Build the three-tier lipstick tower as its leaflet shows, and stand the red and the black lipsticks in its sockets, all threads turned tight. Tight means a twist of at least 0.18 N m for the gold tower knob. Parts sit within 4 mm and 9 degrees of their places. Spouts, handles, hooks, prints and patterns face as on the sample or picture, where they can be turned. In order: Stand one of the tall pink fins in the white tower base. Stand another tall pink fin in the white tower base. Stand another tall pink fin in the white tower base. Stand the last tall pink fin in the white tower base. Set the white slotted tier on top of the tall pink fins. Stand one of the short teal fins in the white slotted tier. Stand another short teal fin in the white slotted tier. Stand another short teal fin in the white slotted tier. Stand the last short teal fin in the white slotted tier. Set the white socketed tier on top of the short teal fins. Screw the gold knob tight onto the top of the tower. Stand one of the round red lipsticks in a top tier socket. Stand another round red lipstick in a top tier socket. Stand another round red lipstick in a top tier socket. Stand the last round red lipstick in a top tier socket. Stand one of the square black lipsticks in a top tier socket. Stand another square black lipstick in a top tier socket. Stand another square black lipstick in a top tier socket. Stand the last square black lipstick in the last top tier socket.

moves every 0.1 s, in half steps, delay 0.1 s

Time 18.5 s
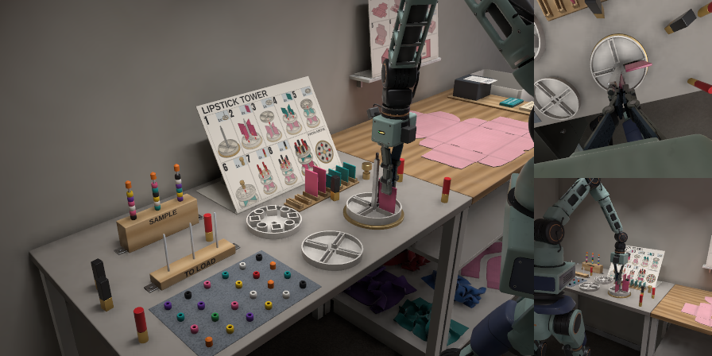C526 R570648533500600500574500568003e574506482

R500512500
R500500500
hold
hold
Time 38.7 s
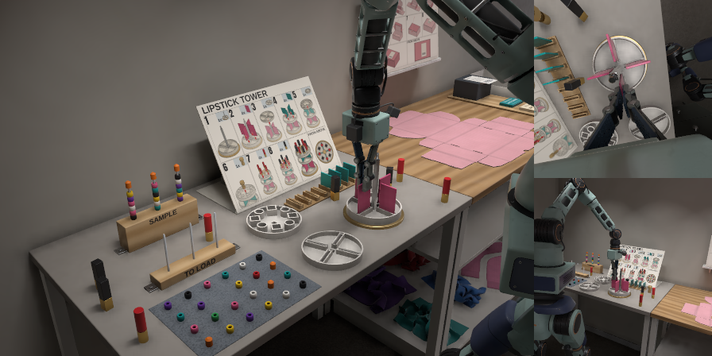C526 R554645534505600505568500426003e552513467

R499486498503500497500
R499490496503500497500
hold
hold
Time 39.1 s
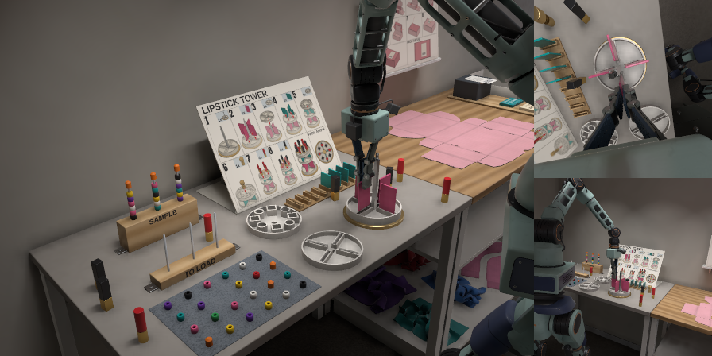C526 R554643533507600507568501426003e552512464

hold
hold
R501504502
R501508502
R501512502
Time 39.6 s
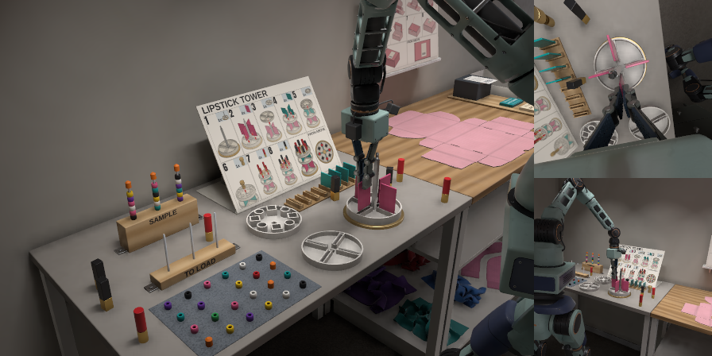C526 R554643533507600507568501426003e551513465

R501510502500502500500
R500508500
R495504497
R498504499499500502500
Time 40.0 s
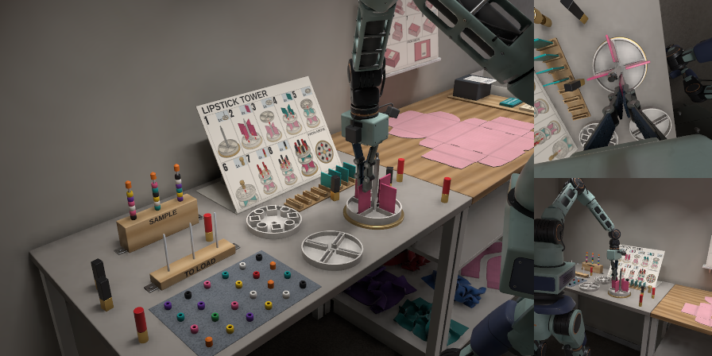C526 R554645534507600506567500426003e551514466

R501504502495500505500
R503506503494500508500
R503508505494500508500
R502508506496500507500
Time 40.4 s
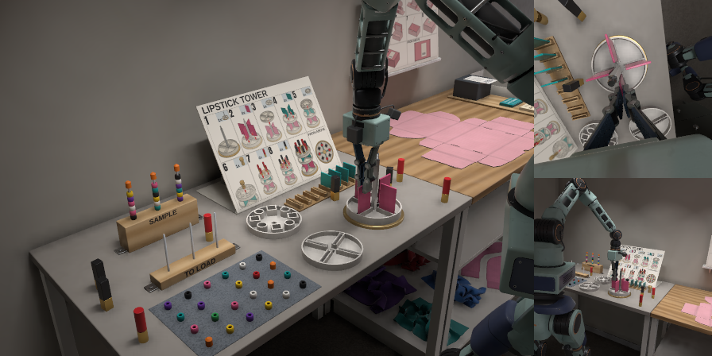C526 R555646534503600503567500426003e554514470

R501506504497500505500
R501506502499500502500
R500510500
R500512500
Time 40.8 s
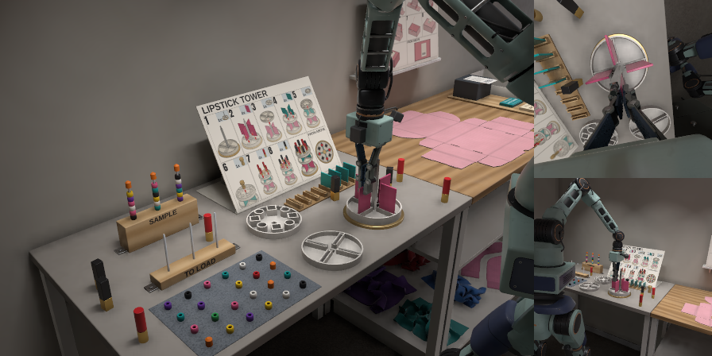C526 R555648534501600501567500426003e555514473

R500514500
R500502500
hold
hold
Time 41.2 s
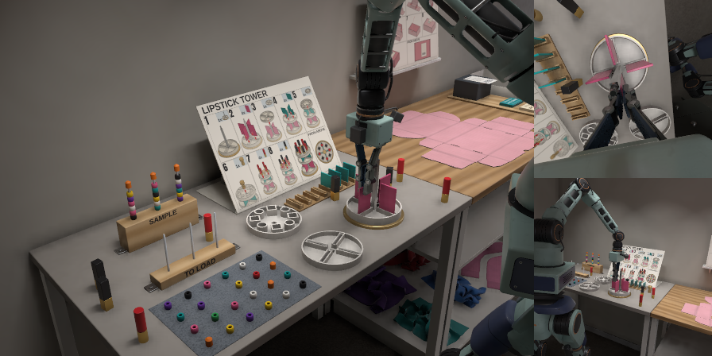C526 R555648534501600501567500426003e555514473

hold
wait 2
R501502502500500500514
hold
hold
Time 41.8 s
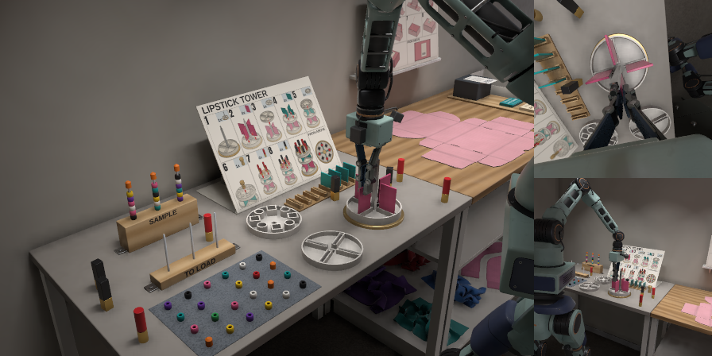C526 R555648535501600501567500426010e555514473

hold
R499490498
R499470498
R496454491500498500500
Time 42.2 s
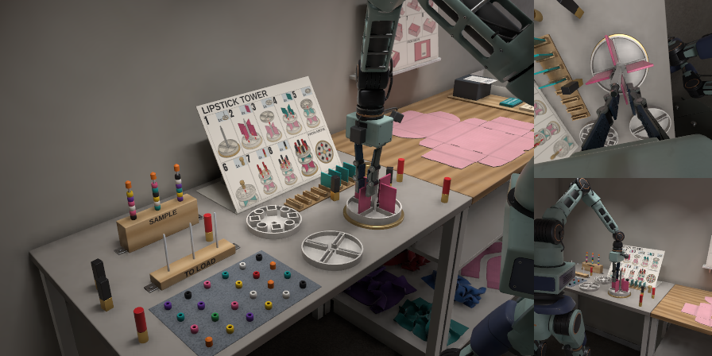C526 R555646534501600501567500426020e555512471

R482454470500492500500
R463470446500484500510
R452496428500480500500
R448522421500476500500
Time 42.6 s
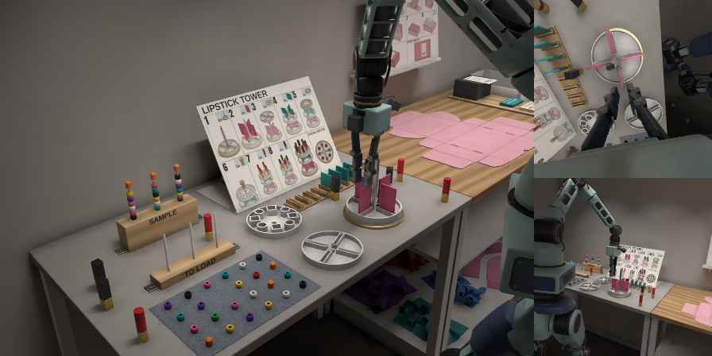C526 R550638526500600501573501432027e556506462

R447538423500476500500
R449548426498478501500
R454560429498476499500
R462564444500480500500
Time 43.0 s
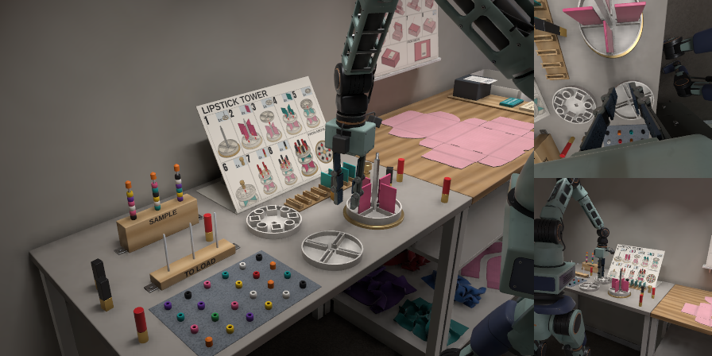C526 R538647510500600501584500445030e551509456

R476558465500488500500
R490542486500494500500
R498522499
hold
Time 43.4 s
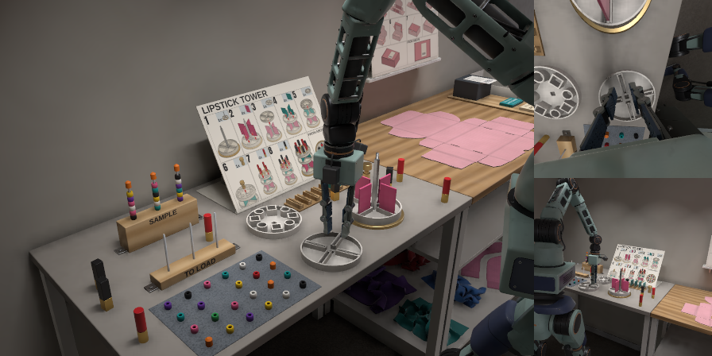C526 R533659503501600501588499453030e547514458

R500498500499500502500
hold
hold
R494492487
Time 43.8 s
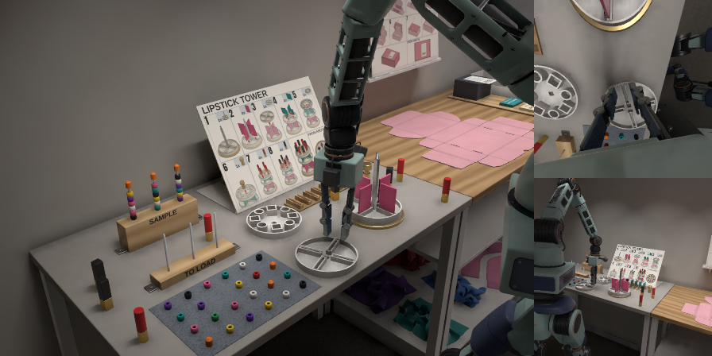C526 R533659504500600500588500453030e547513459

R487486473
R486494471500498500500
R490510478
R495512489
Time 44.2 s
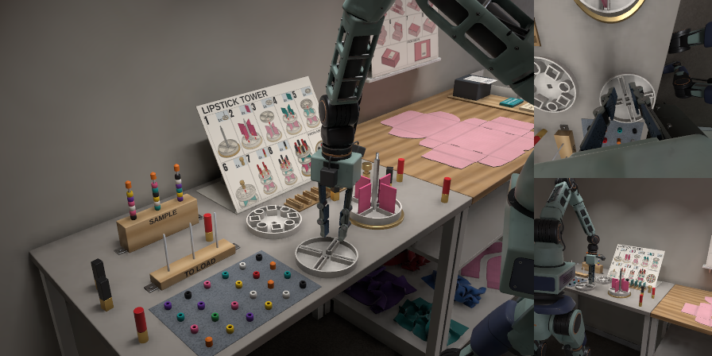C526 R531657499500600500589500454030e547512455

R497504497
hold
hold
R500500500
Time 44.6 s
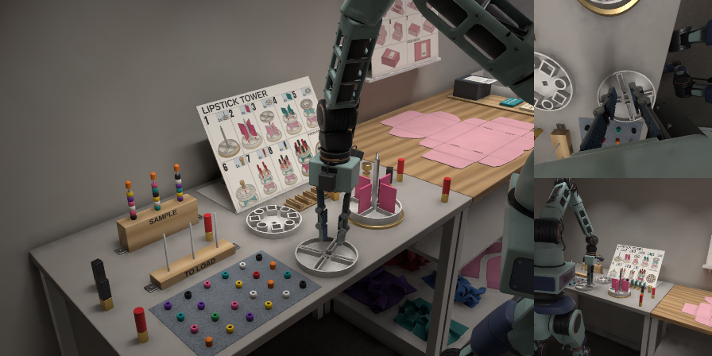C526 R530658498500600500589500454030e547513455

hold
hold
R500512500
R500524500
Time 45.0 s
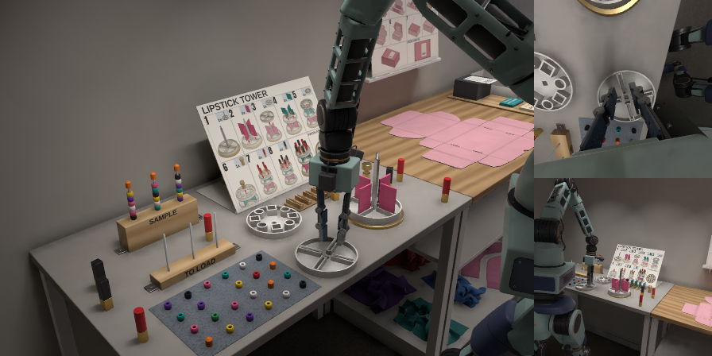C526 R530658498500600500589500454030e546513455

R500530500
R500528500
R500518500
hold
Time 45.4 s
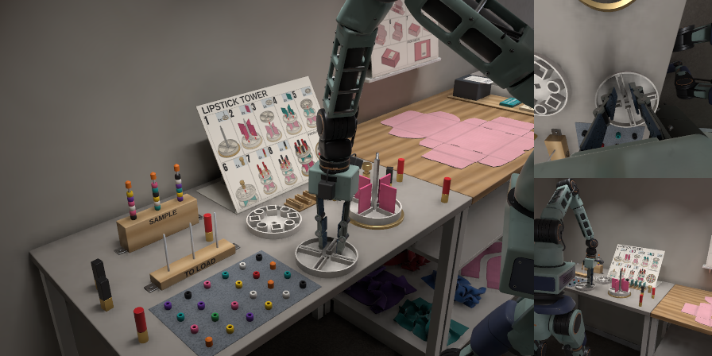C526 R531665498500600500589500454030e544517458

hold
R500500500500500500470
hold
hold
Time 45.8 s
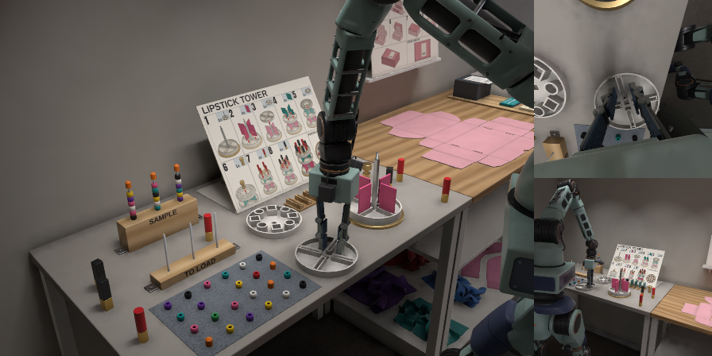C526 R531665498500600500589500454024e544517458

hold
hold
hold
R498496501
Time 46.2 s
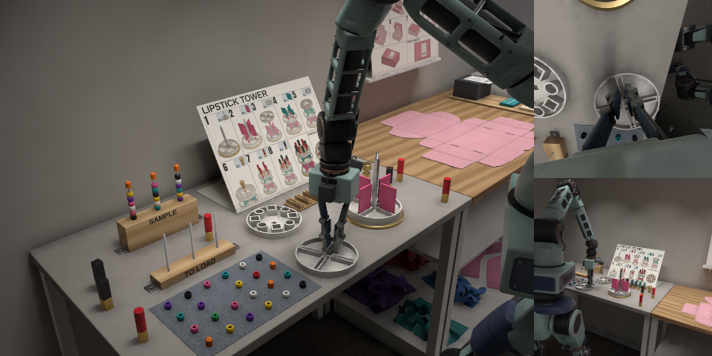C526 R531665498500600500589500454012e544517458

R500480500
R501460504500498500500
R507442513500488500500
R514430523500476500500
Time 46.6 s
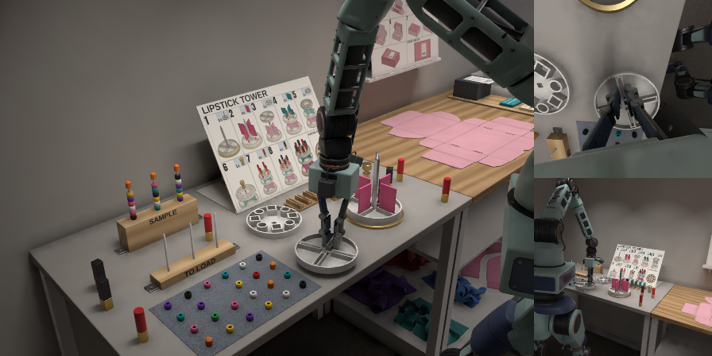C526 R531659498500600500589500455012e548512455

R518430530500468500500e535460491
R520432536500464500500
R519436540500464500500
R522438544499466498500
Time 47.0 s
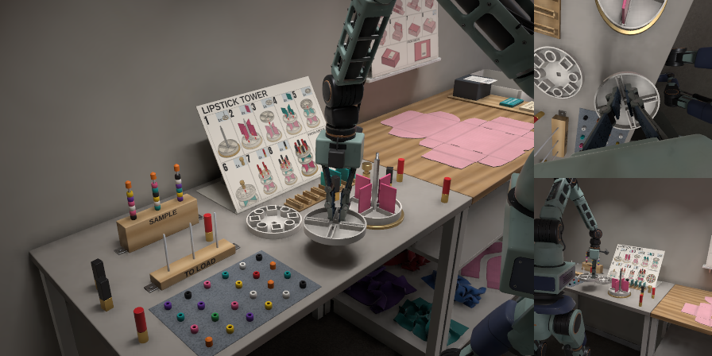C526 R535644505500600501598500478012e556503455

R525440547499466498500
R525442547500464500500
R525442549500464500500
R525446549500466500500
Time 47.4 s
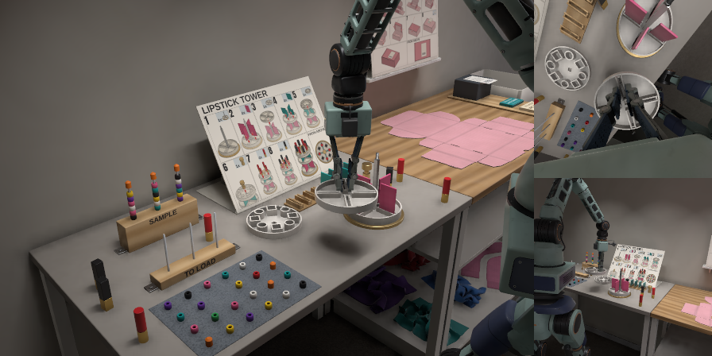C526 R540630515500600500600500505012e565498457

R526448551500464500500
R528450552500464500500
R529452554500466500500
R530454558500464500500
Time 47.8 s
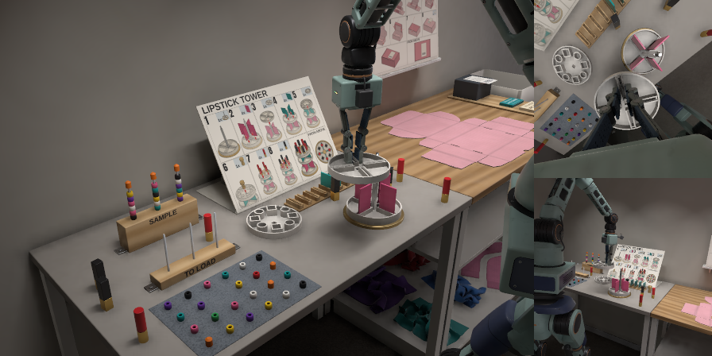C526 R546619526500600500595500532012e571495461

R531458562500464500500
R533468562500464500500
R533488562502464499500
R530510558502468499500
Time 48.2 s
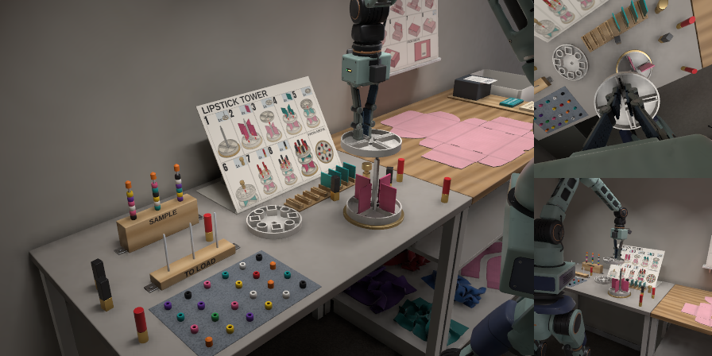C526 R554611540500600500583500556012e576496468

R519532540500478500500
R509542518
R503528503502498501500
hold
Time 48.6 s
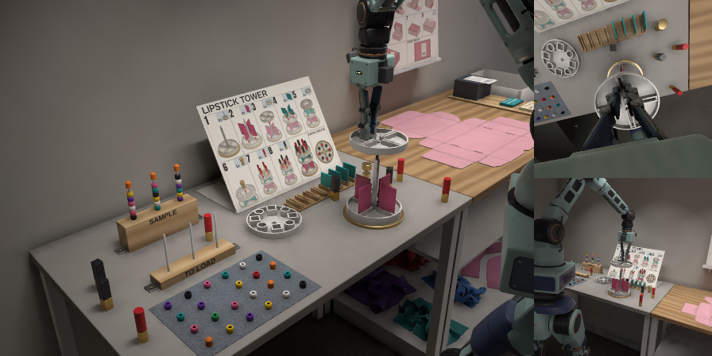C526 R557618547500600500574500567012e575500475

R500498500500500500500
hold
hold
hold
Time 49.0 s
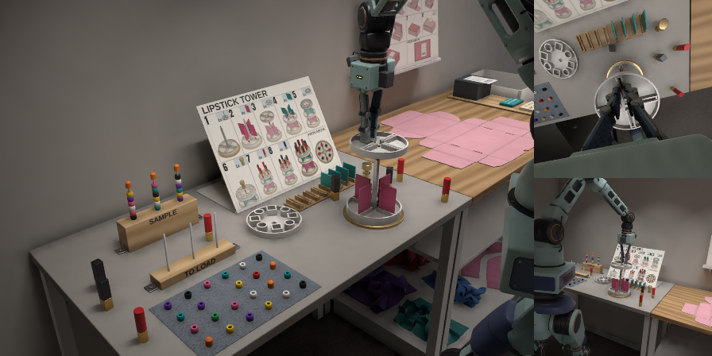C526 R558619547500600500574500567012e575500475

R500504500
R498508501498500499500
R498510501
R498510501
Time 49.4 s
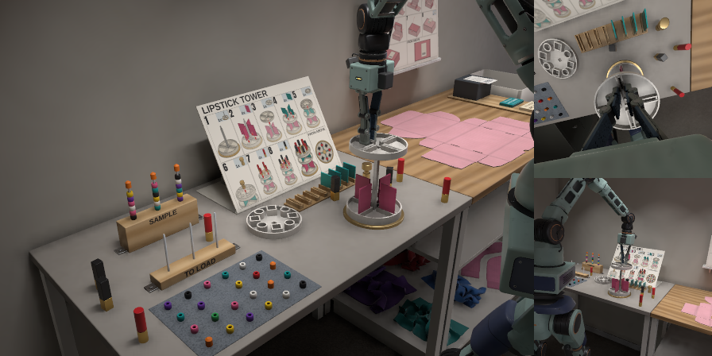C526 R557620547501600499574500567012e574501476

R500510500
R502510499
R502512499
R500512500
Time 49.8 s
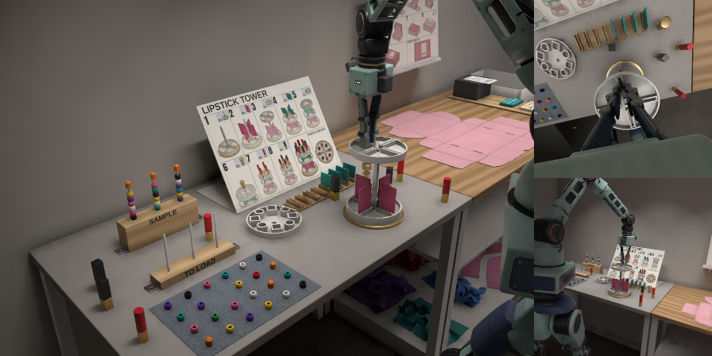C526 R558623547501600499574500567012e574502477

R498510501
R500510500
R502510499
R502510499
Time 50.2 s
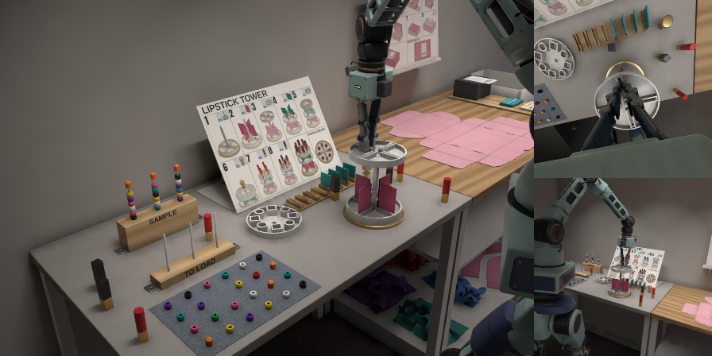C526 R557625547501600499574500567012e573503478

R500510500
R500510500
R500510500
R500510500
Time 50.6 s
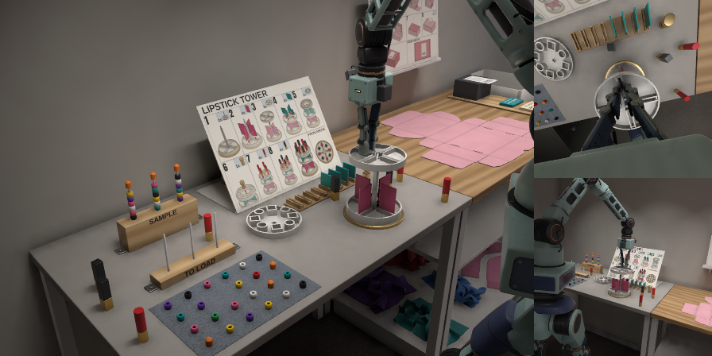C526 R557627547501600499574500567012e573504479

hold
hold
hold
R500512500
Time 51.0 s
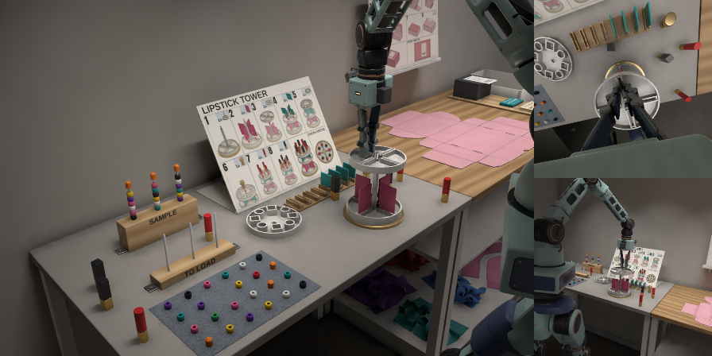C526 R557628547501600499574500567012e572504479

R500526500
R500534500
R500534500
R500534500500498500500
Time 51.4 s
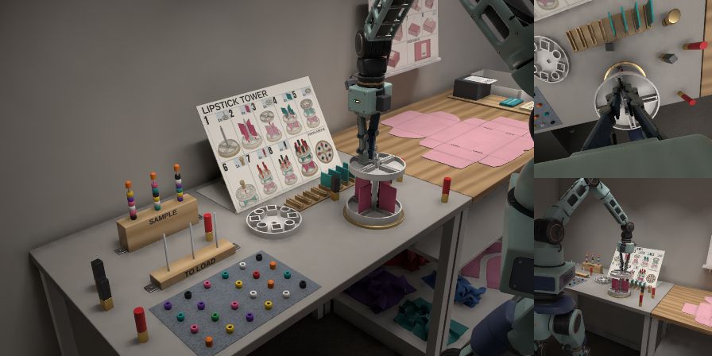C526 R557635547501600499574500567012e571507482

R500532500
R501522502
R501512502
R501508502
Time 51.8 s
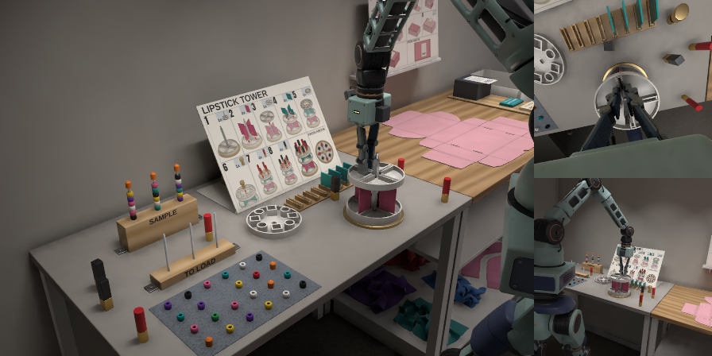C526 R557640547501600499574500568012e570510484

R500506500
hold
hold
R501502502500500500518
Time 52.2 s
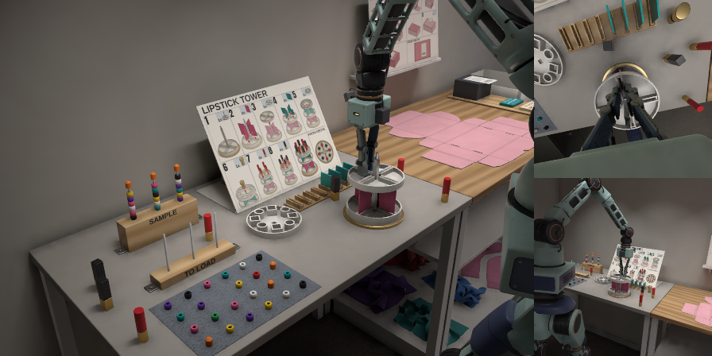C526 R557641547501600499574500568012e570510484

hold
hold
hold
hold
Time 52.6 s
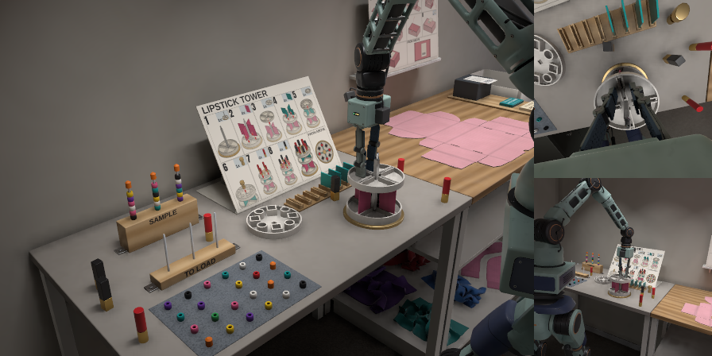C526 R557641547501600499574500568030e570510484

hold
R500490500
R500472500
R499450498
R499434498e508472469
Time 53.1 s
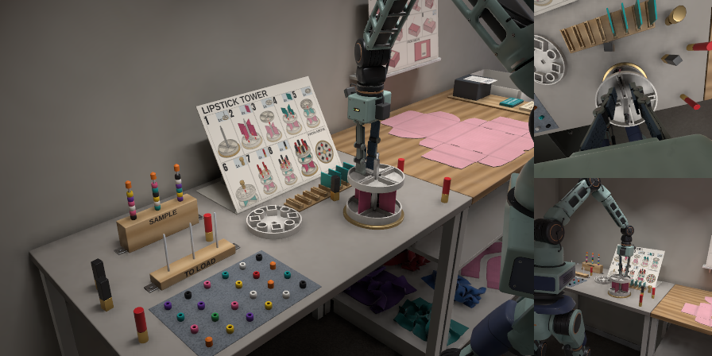C526 R557635547501600500574500568030e571507482

R500428500
R500424500
R502432499
R500444500
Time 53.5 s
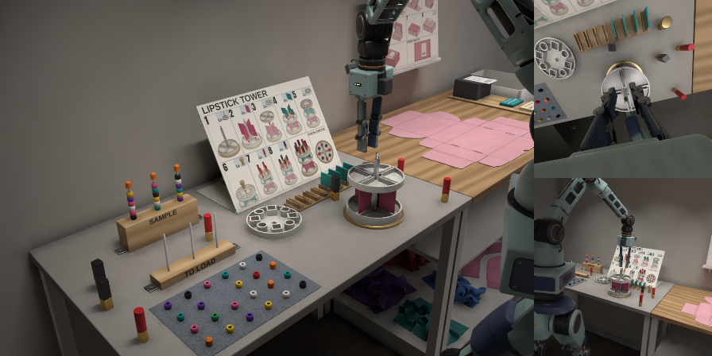C526 R557619547501600500574500568030e574501475

R500464500
R500484500
hold
hold
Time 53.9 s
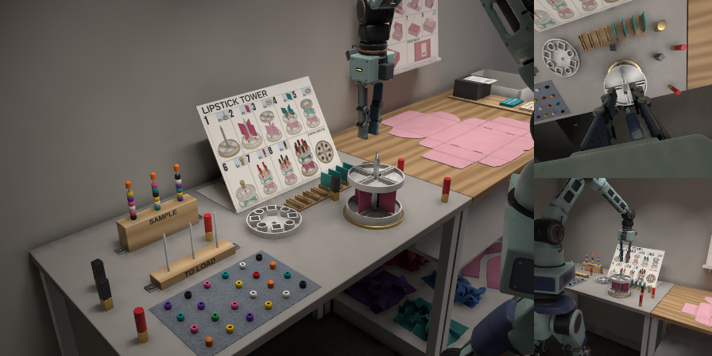C526 R557614547501600499574500568030e575499473

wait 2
B503501496
B510505485
B521511470
B531516455
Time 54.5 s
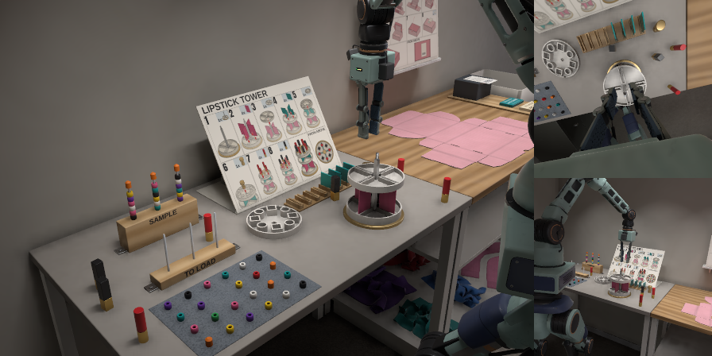C526 R558614549501600499576500565030e573499475

B540520443
B546522435
B548523432
B548523431
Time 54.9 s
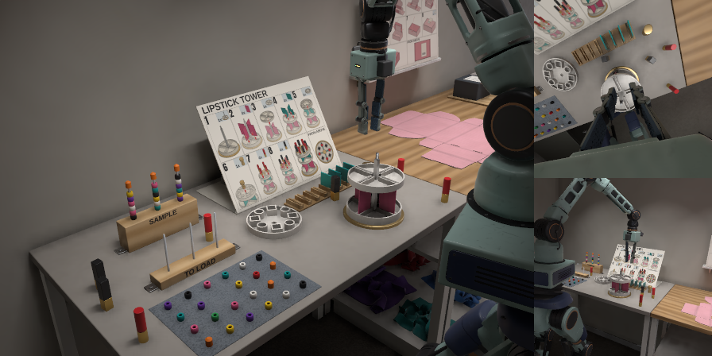C526 R560614557501600499586500551030e561499483

B545521435
B539519443
B531515455
B521510469
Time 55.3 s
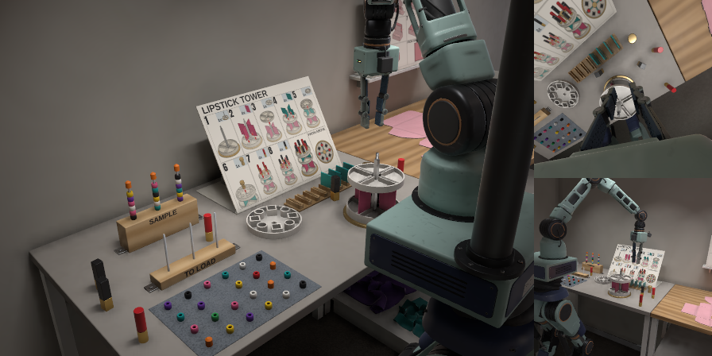C526 R564615567501600499594500534030e552499493

B510505485
hold
hold
hold
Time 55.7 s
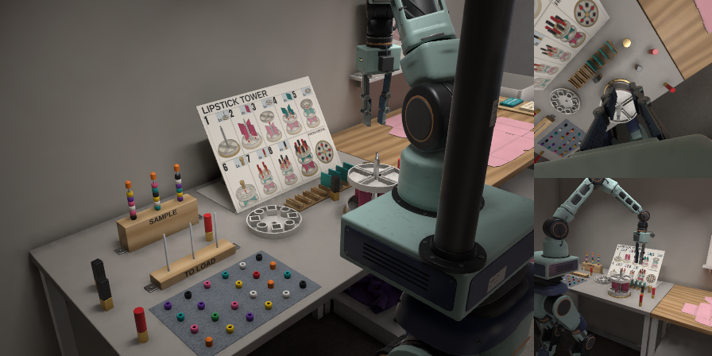C526 R566614568500600499595500530030e551499494

hold
hold
R485516504500496500500
R465534507500490500490
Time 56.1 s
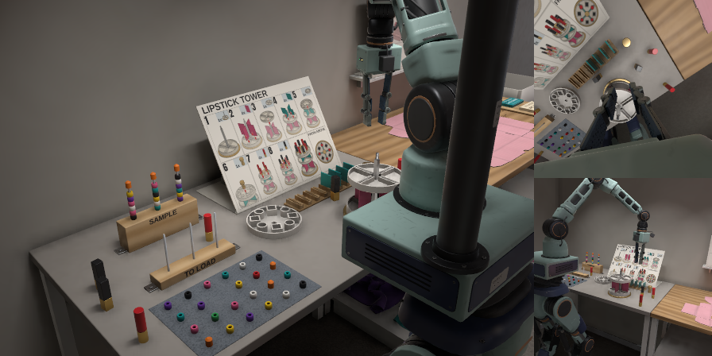C526 R566615568501600499595500531030e551500495

R443554513500482500500
R432566516500474500500
R430574517502472501500
R427576515502470501500
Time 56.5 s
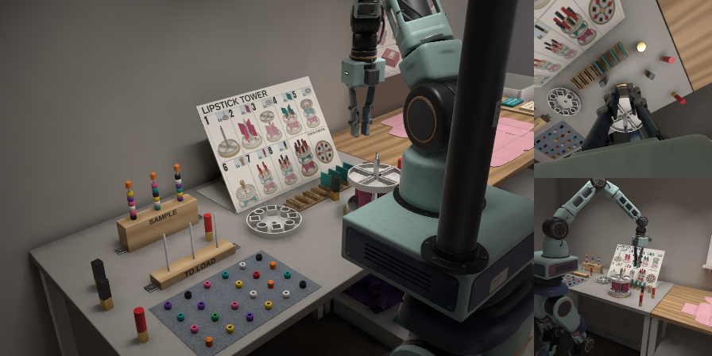C526 R553627571501600499589500545020e545507501

R431576514502470501500
R440576514502474501500
R459566509501482502500
R479550506500490500500
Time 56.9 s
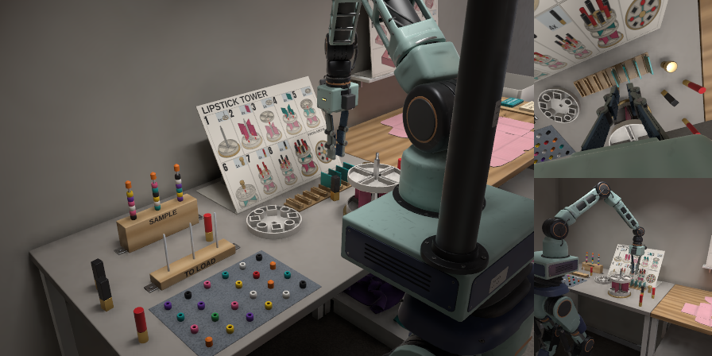C526 R539644575500600500578500562020e540517509

R492526502
hold
hold
hold
